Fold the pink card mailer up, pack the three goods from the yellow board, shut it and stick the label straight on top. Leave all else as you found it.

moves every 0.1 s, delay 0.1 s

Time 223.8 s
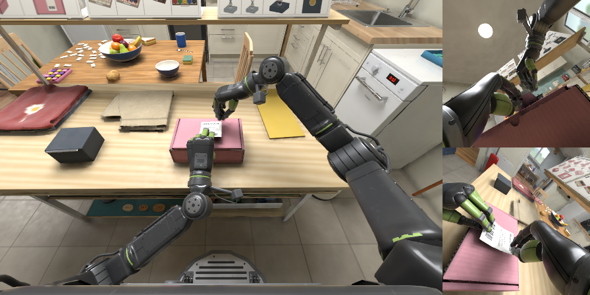C550 R497596363484599505405483525000t515544623i521555625m504551625r488551622l472553609e575579306 L491599343502534594499594466000t515457623i523447625m507448625r490457556l478458551e428626248 E500550

R486518498
R494516499
R499511499
R501509499
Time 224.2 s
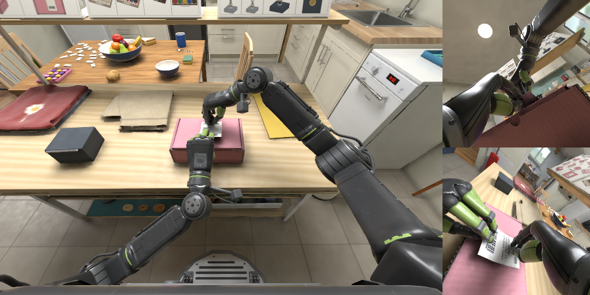C550 R492602362484599505405483525000t515545623i521555625m504551625r488551622l472553609e573582306 L491599343503534594499594466000t515457623i523447625m507448625r490457556l478458551e428626248 E500550

R501510499t501508497i499494498m501498499
Rt503522489i499486494m501494497
Rt505534479i499479490m501490495
Rt505533479
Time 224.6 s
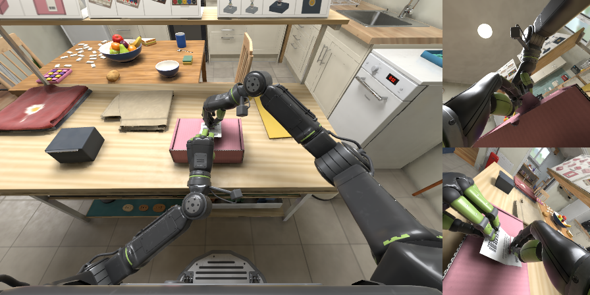C550 R492604362483598505405482525000t515548622i521555625m504551624r488551622l472553609e573583306 L491599344503534594499594466000t515457623i523448625m507448625r490457556l478458551e427626249 E500550

R500505500 Lt505468482m497521485
R501505506i500478489
R501505512t507531480
R501505506
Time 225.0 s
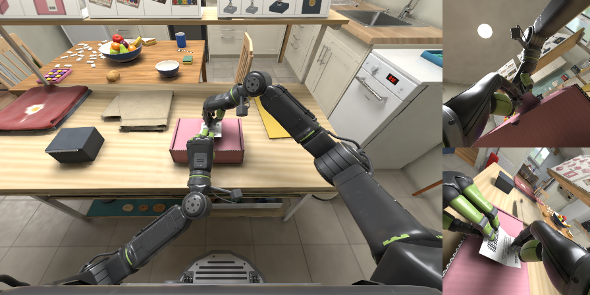C550 R492604364483598505405482525000t514550621i521555625m504550624r488551622l472553609e571582306 L491599344503534594499594466000t515457623i523448625m507448625r490457556l478458551e428626249 E500550

R501505495t506530481
R501505488i497479490e509503497
R501505486499500499500t505526483i498481491m501493496
R501505485t503519489i498486494m500495498
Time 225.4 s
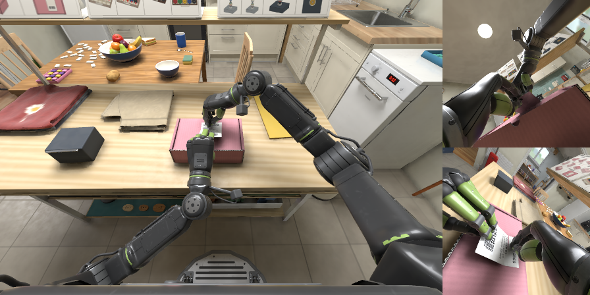C550 R492604363483598506405482525000t514551621i522555625m504550624r488551622l472553609e574582305 L491599344503534594499594466000t515457623i523448625m507448625r490457556l478458551e428626249 E500550

R501505486t502511493i501489496m500497499
R500505490t501503497i503493498m500499500
Rt500493501i501498500m500502501r500498500l500497500
Rt499493501i500499500
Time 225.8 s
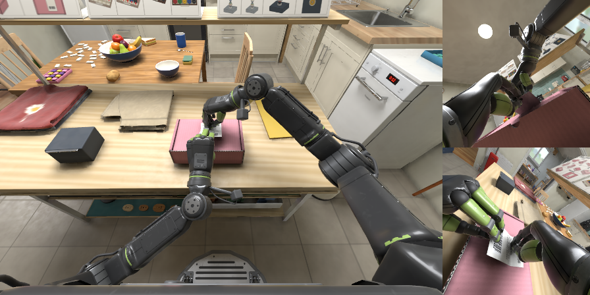C550 R492603359483598506405482526000t515550620i522556626m503550624r488550622l472553609e575583305 L491598343503534594499594466000t515457623i523448625m507448624r490457556l478458551e428626249 E500550

Rt499495501r500498500
Rm500502501 Lt503475488i497514493m498516490
L499499502t501491497i499505498m499506497
Ri500498500 L499498502t500501500i500499500m500499500
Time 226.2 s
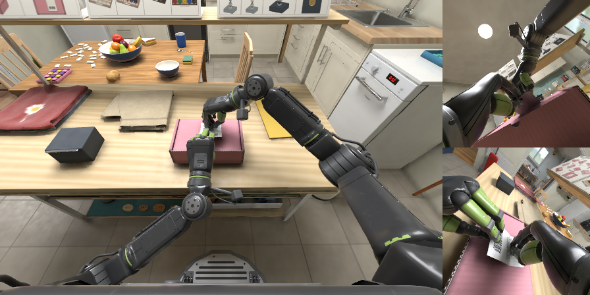C550 R492603359483598506405482526000t514545621i521556626m503551625r488548622l472550609e575583305 L491598343503534594499594466000t515457623i524447625m506448624r490457556l478458551e428626249 E500550

L499497502t500503500i500497500m501497500
Rt499499501i500498499 L499496501t500505500i500495500m501495500
Rt499500501i500498499m501500500 L499496500t500513500i500488500m500488500r500502504l501502502
L500496499t499513500i500491500m500490500r500501504l500501503
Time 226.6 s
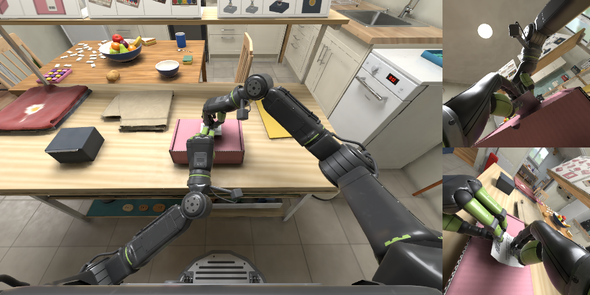C550 R492604359483598505405482526000t514545622i521556626m503551625r488548622l472550609e575583304 L491597344503534594499594466004t516462624i524443625m507444625r490457556l478458551e428626249 E500550

Rt500503500i500496499m500499500 L500497497t499512500r500502507l501502505
L500498495t499508500l500501503
Rt500503500 L499498494r500500504
L499498494t500501501m499500501r500500502l500500502
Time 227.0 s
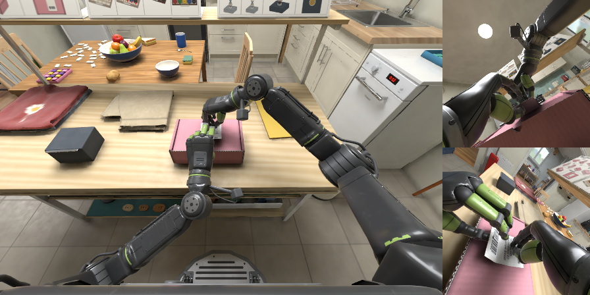C550 R492603359483598505405482526000t514546622i521555626m504551625r488548622l472550609e575583304 L491596343503534594499594466027t515477624i524435625m507435625r490460563l478460556e428626248 E500550

Rt501503499i499496498 L500498492t500498501r500500502
L500498489t500496500
Rt501503500i499495498r500502500l500501500 L500498487t500494499r500500501l500500502
Rt501504499r500503500l500503500 L500497486t500494499
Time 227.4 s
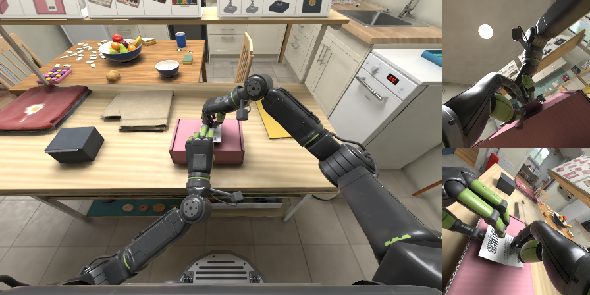C550 R492604358483598505405482525000t515547622i521556626m504551624r488548622l472550609e575583304 L491596340503534594499594466027t515477625i524435625m506435626r490460565l478460558e427627246 E500550

Rt501505499i500494498 L500492486t500493499
Rt500505498i499493497 L500488485t500493499l501500501
Rt500506498i499492497m501499500 L500490488t500493499
Rt500507497i499491497 Lt499493498
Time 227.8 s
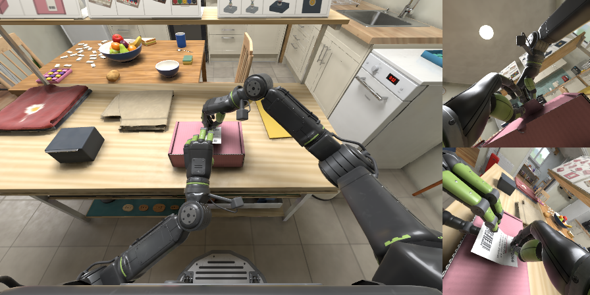C550 R491604358483598505405482525000t516548622i521557626m504550624r488551622l472553609e575583304 L490594335503534594499594466024t515475625i524435625m506435626r490460566l479461560e427627244 E500550

Rt501508497m500498499 Lt499493498
Rt501509496i499490496 Lt500493498
Rt501510496i499489496m500497499 Lt500497498i500497501m500497500
R502507498t501511495
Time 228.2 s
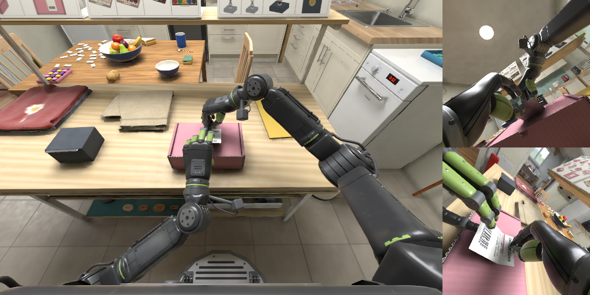C550 R492604358483598505405482525000t515549622i521556626m504550624r488551622l472553609e575583304 L490593335503534594499594466021t515471624i524435625m506435626r490460566l479461560e427627244 E500550

R502509496t502512495i499488496 L501499498t500499499
R502510493t502513494i499488495m501497498 L501500499t500499499i500499500
R502510490t502514494i499487495 L501501499
R501510488t502514493m500496498 L500501499t500501500
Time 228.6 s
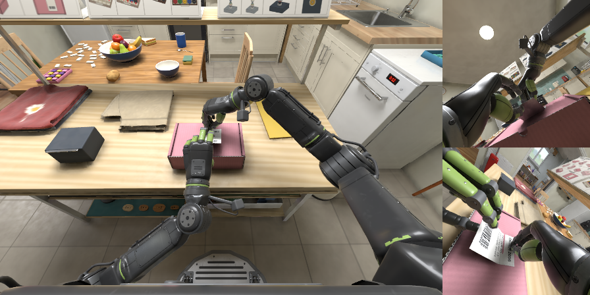C550 R492604358482598506405481525000t515550622i522556626m504551624r488551622l472553609e577584304 L491593334503534594499594466024t514471623i524432626m506432626r490460566l479461560e427627244 E500550

R501510488t502515493i498486495 L500502500
R501510488t502516492i498486494m500495498 Lt501502501
R501510489t503517491i498485494 Lt501502501
R501510492t503518491m501495498 Lt501502501
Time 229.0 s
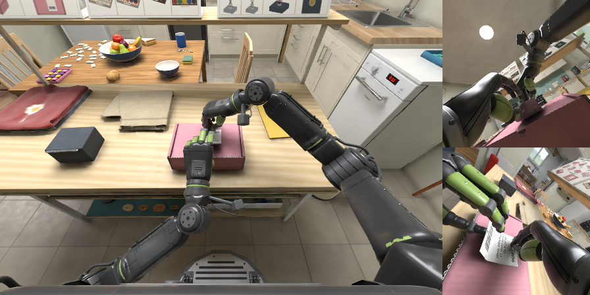C550 R492604354482598506405481526000t515551622i521556626m504550624r488551622l472553609e578585303 L491594335503534594499594466026t515473624i524432626m506432626r490460566l479461560e427627244 E500550

Rt503518490i499484493
Rt504519490i499483493m501494498
Rt504520489m501494497
Rt502513494i498487495m500496499
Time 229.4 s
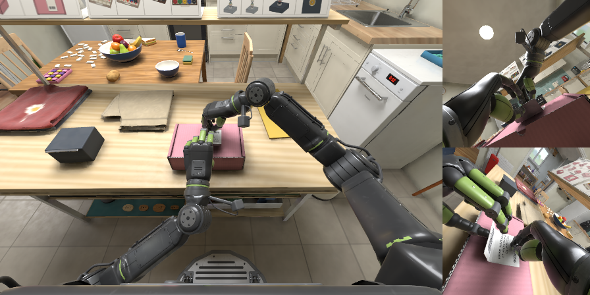C550 R492604353482598506405481526000t515551621i522556626m504550624r488551622l472553609e578585303 L491594335503534594499594466028t515475624i524432626m506432626r490460566l479461560e427627244 E500550

Rt501504497i499492497m500499500
Rt500496501i500497499m500501501
Rt500495500i500498499
hold
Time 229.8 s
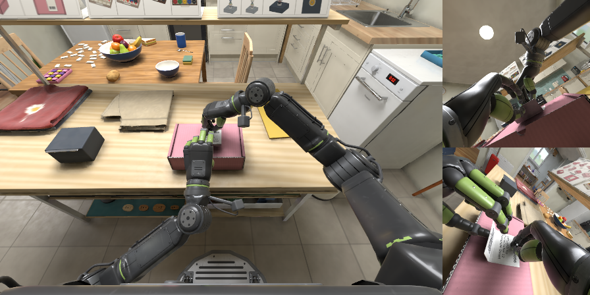C550 R492604353482598506405481525000t515548622i522556626m504550624r488551622l472553609e578585303 L491594335503534594499594466028t515475625i524432626m506432626r490460566l479461560e427627244 E500550

Rt501511495i499490497m500498500
Rt503525487i499482493m500494498 Lt500499500
Rt504529483i498480490m501493496 L501499500t500498500
Rt504527483i496480490m501493496
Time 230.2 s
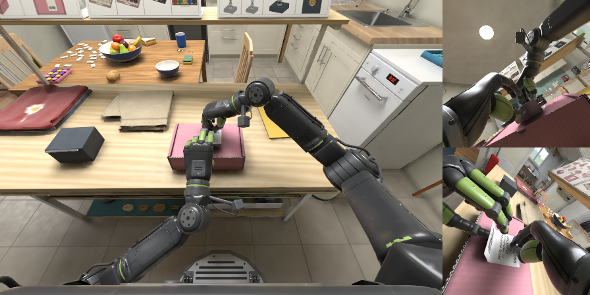C550 R492604353482598506405481525000t515554619i525553625m503549624r488551622l472553609e578585303 L491594335503534594499594466028t515475625i524432626m506432626r490460566l479461560e427627244 E500550

Rt504518488i495485492m501494497
Rt505518488i497484492m501494497
hold
L500499499t501498499
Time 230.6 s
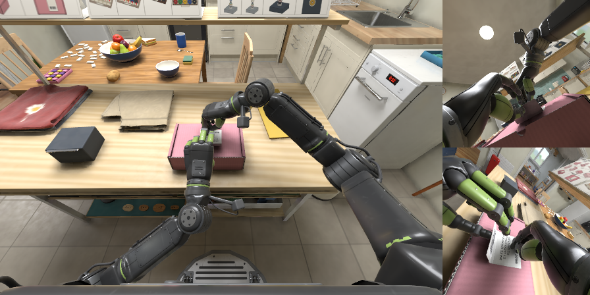C550 R492604353482598505405481525000t515560616i522550623m504548622r488551622l472553609e578586303 L491594335503534594499594466027t515475625i524432626m506432626r490460566l479461560e428627244 E500550

Rt503512492i498488495m500496498 L500500497
Rt501505496i498492498m499498499 L500500496
Rt500498501i498498500m499501501 L500499496
Rt498489505i497505502m499503502 L500499495
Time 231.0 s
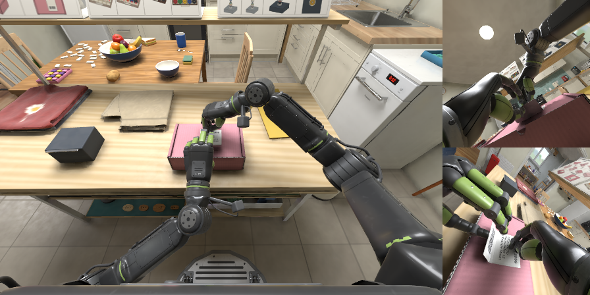C550 R492604353482598505405482525000t515560616i524547623m504548622r488551622l472553609e578585303 L491594334503534594499594466029t515476624i524432626m506432626r490460566l479461560e427627243 E500550

Rt499486506i499507502m500504502 L501499495t501496500
R502509500t499486506i500506502 L500499495t501494499
Rt499486506i501505502 L500499495
Rt498486506 L500499495t501493499
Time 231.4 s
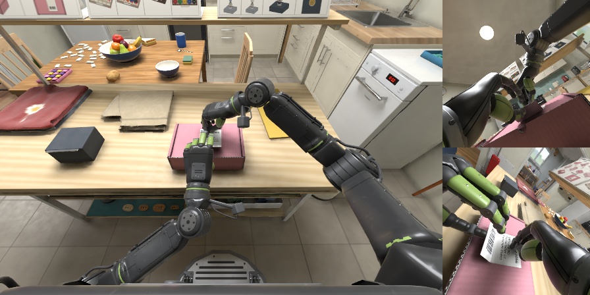C550 R492604353482598505405482525000t514558617i522549623m504549622r488551622l472553609e578586303 L491595332503534594499594466030t515477625i524432626m506432626r490460566l479461560e427627242 E500550

Rt498486505i502505503 L501498495
Rt497486505m499504503 L501498495t500493499
Rt497486504i502506503 Lt499500500
Ri502506503 Lt499503500
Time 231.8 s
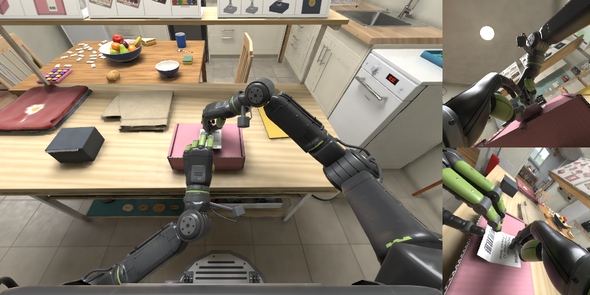C550 R492604353482598506405482525000t514557617i523549624m503548623r488551622l472553609e578586303 L491594331503534594499594466024t516471624i524432626m506432626r490460566l479461560e427627241 E500550

Rt496487504
Ri503507503
hold
Rt496488504
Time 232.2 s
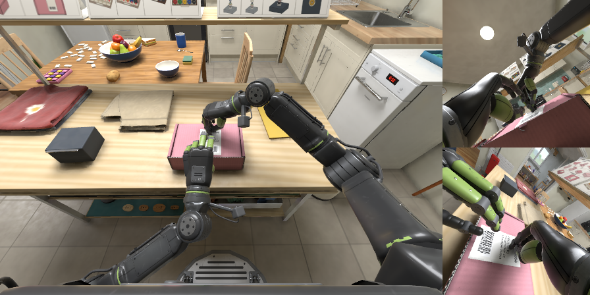C550 R492604353482598506405481525000t514555616i524548625m503547623r488551622l472553609e578585303 L491594331503534594499594466027t515474624i524432626m506432626r490460566l479461560e427627241 E500550

L499500501
Rt495488504
Ri503508503 L499500501
Rt495488505
Ri504508502
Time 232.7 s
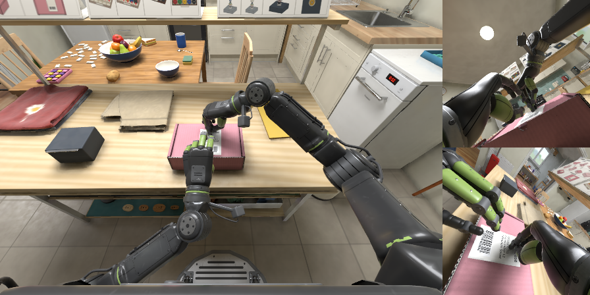C550 R492604353482598506405481525000t514554616i524548625m504547623r488551622l472553609e578585303 L491595331503534594499594466027t515474624i524432626m506432626r490460566l479461560e426627241 E500550

Ri504508502m499506503 L497499499t500506500i500494500m500494500
Rt494488505 L484492495500498500500t500518500i500482500m500482500
R498509497t494488506i503509501 L471485490500497500500t500522500i500479500m500478500
R498503497i503509501 L465482488500497500500
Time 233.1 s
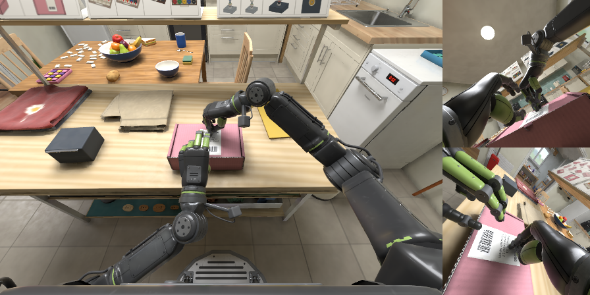C550 R492604353482598506405481525000t514554616i525548625m503546623r488551622l472553609e578585303 L484591329501534594500594466058t515489624i524416626m506416626r490460566l479461560e422626239 E500550

R497497496i503509500 L463484492500497500500
R497491497 L457489514
R498486495m499506503 L453496535499499500500
R500488484 L450499538i500499500
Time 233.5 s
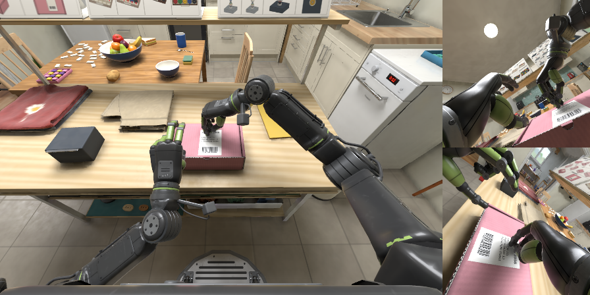C550 R491601352484599505405483525000t515553618i527556625m503548624r488551622l472553609e578584303 L467587334498535594500594465073t515497624i524410626m506409626r490460566l479461560e408620239 E500550

R501493472i499500500 L449499532499499500500
R501498469t494490504i498499500 L449499527
R502501473t494486505i497498501m499503502 L449498527499500500500
R501503476i497498501 L452499528
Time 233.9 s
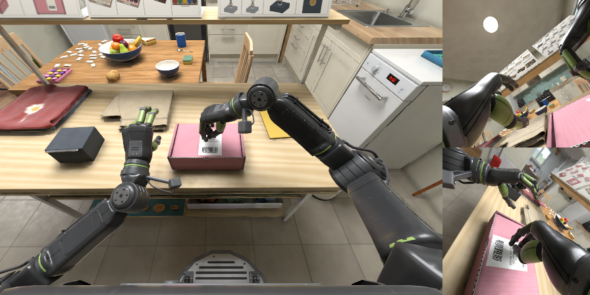C550 R492599340484599505405483525000t512546621i525556625m502552626r488551622l472553609e583586301 L445587347498537593501593463073t515497624i524409626m506409626r490460566l479461560e391607241 E500550

R501504479t496492502i498496500 L458499528499500500500
R501507486t500499501i498496500 L475499517
R501510494t502501501m501499500
R502512498t503498500i499499499m501499499 L501499498
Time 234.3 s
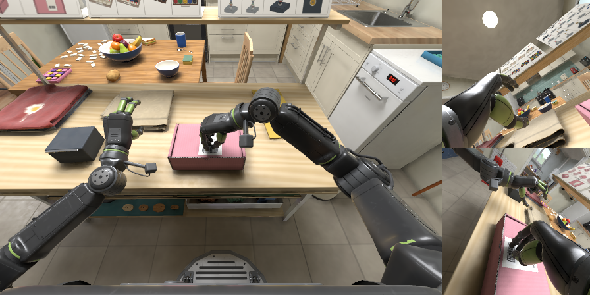C550 R492603334484599505405483525000t510539624i523552626m502552626r488551622l472553609e585589298 L433587355499537593501593463073t515497624i524409626m506409626r490460566l479461560e386601241 E500550

R502511500t504514494i498491496m501495497
R501511500t505528486i498484492m501491495
Rt507536479i497480490m502489494
R500508505t507533481
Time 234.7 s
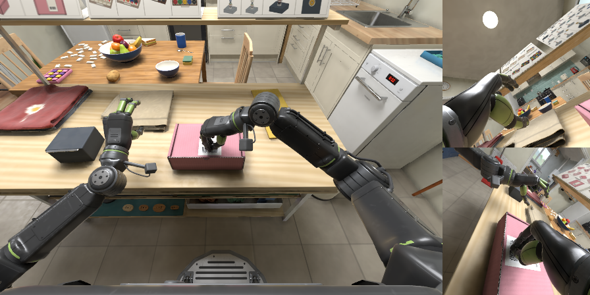C550 R492604335483598506405482525000t509545621i517547624m502550624r488551622l472553609e585590298 L433587355498537593501593463073t515497624i524409626m506409626r490460566l479461560e386601242 E500550

R501508511t509532481
R501508514
R501508516t508530481
R501508516t508530482
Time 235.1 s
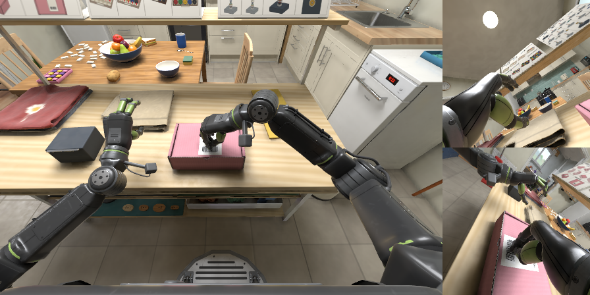C550 R492604339483598505405482525000t511547621i520545623m503550624r488551622l472553609e584589299 L433587355498537593501593463073t515497624i524409626m506409626r490460566l479461560e386601242 E500550

R502508515t508530482
R503508511
Rt508527484i499486492m501491496
Rt507520489i500490495m501493498
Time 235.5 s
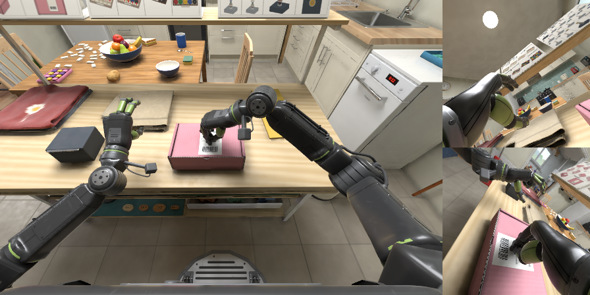C550 R491604343483598505405482525000t511548621i520545623m503550624r488551622l472553609e583588300 L433587355498537593501593463073t515497624i524409626m506409626r490460566l479461560e386601242 E500550

Rt505512494i501495498m501496499
Rt505504498i504499500m501499501
Rt504496501i505504502m500501502
Rt503495501i502505502 L501500502
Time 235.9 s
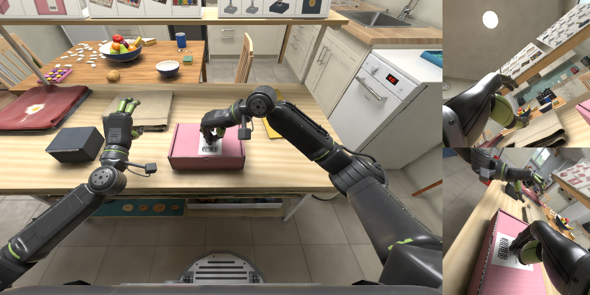C550 R492604343483598505405482525000t512545621i522546624m503550624r488551622l472553609e583588300 L433587355498537593501593463073t515497624i524409626m506409626r490460566l479461560e386601242 E500550

Rt502496501 L502500502
Rt504511495i500497498m500498500
Rt506525487i498488494m500494498
Rt507532481i497484491m501491496
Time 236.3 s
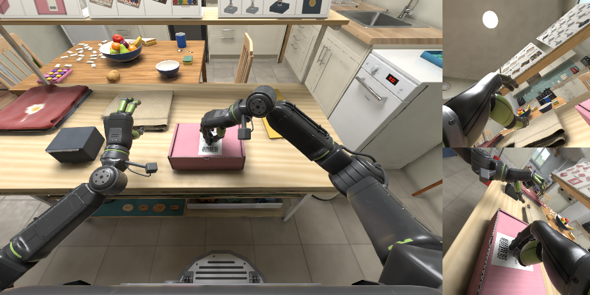C550 R491604343483598505405482525000t512547620i521546624m503549623r488551622l472553609e583588300 L433587355498537593501593463073t515497624i524409626m506409626r490460566l479461560e387601242 E500550

Rt508529483
R503501502t509524487i502489494m502495498r500503501l500503501
R502487502t506499500i502506501m501509502r499511501l498513502
R508474502500503500500t504470505i501530505m500526503r498526502l499528501
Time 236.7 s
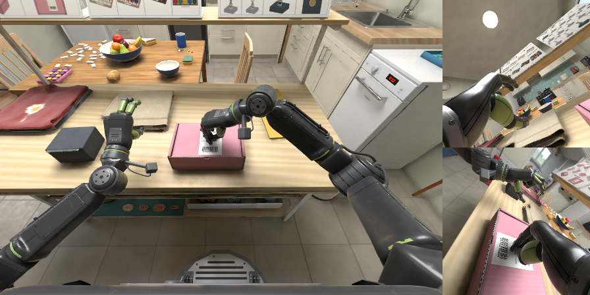C550 R492602343484599505405483525000t511549619i520546623m502553625r487555622l471558611e582587300 L433587355498537593501593463073t515497624i524409626m506409626r490460566l479461560e386601242 E500550

R519467499501507502500t503461505i501538502m502531501r499531500l501528499
R528466497501509502500t503464504i501530501m502520500r501521499l502519498
R530466496501510502500i501515498m502512499r502510498l502509498
R533473498501512503500
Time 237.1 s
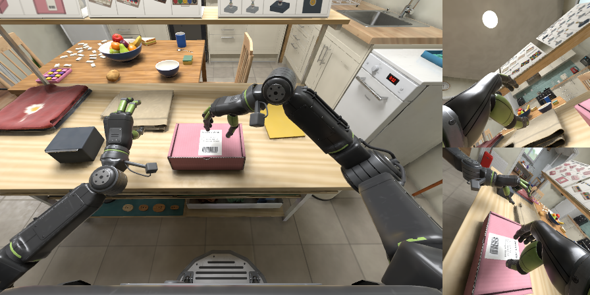C550 R502588343482598508409480536058t514510625i521583626m504582626r487584622l472586610e590582299 L433587355498537593501593463073t515497624i524409626m506409626r490460566l479461560e386601242 E500550

R540484499501516503500r500502499
R546491499502519503500l500501500
R547493499502520502500
R546493499502520502500
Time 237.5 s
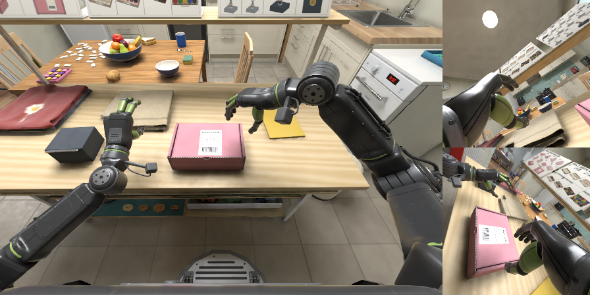C550 R520583343481597516423475559063t515508625i521585625m504585626r487586621l473588609e604581290 L433587355498537593501593463073t515497624i524409626m506409626r490460566l479461560e386601242 E500550

R546493499502520503500
R546493499502520503500e531491469
R546493499502520502500 L501499499
R536494499502516501500
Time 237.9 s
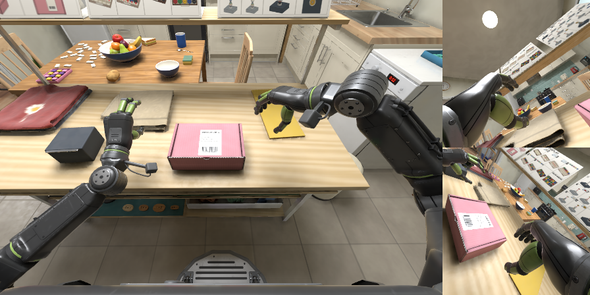C550 R540580343483595525445470578063t515508625i521585625m504585626r487586621l473588609e618578277 L433587355498537593501593463073t515497624i524409626m506409626r490460566l479461560e386602242 E500550

R516497498
R503498499
R499499500500500500500
hold
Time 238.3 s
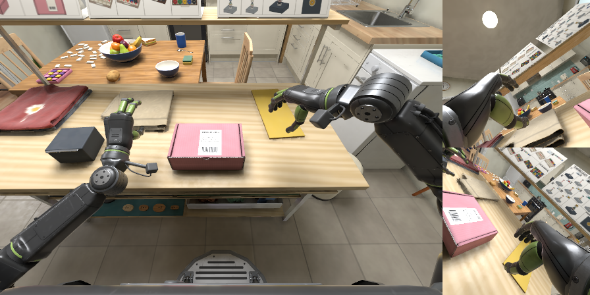C550 R544579343484595527451469581063t515508625i521585625m504585626r487586621l473588609e620577274 L433587355498537593501593463073t515497624i524409626m506409626r490460566l479461560e386602242 E500550

hold
hold
hold
hold
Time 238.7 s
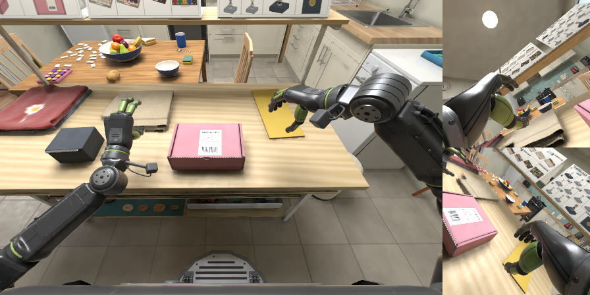C550 R544579343484595527451469581063t515508625i521585625m504585626r487586621l473588609e620577274 L433587355498537593501593463073t515497624i524409626m506409626r490460566l479461560e386602242 E500550

hold
hold
hold
hold
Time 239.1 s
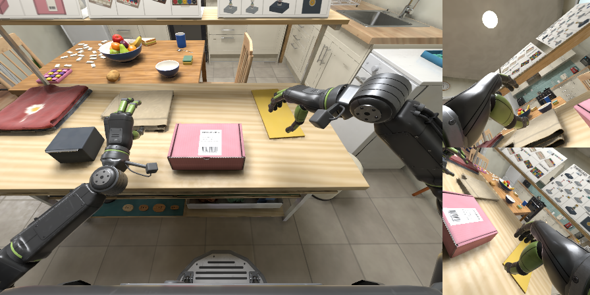C550 R544579343484595527451469581063t515508625i521585625m504585626r487586621l473588609e620577274 L433587355498537593501593463073t515497624i524409626m506409626r490460566l479461560e386602242 E500550

done
